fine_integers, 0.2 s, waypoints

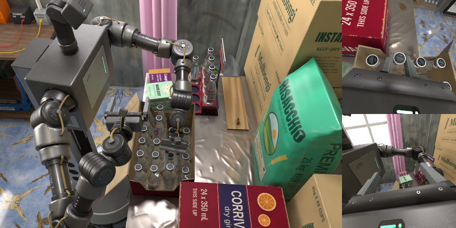R 329 -160 552, -11 99 -7, 99 12 11, 110. L 483 -208 221, -1 -73 -69, -100 1 1, 29. Base. Camera 585 -768 1279, -11 62 -78, 98 20 1
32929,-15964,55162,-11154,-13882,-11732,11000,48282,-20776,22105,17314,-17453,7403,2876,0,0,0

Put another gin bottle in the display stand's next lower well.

32766,-15870,55216,-11153,-13898,-11738,11000,48234,-20695,28477,17244,-17481,7416,0,-1,0,-13
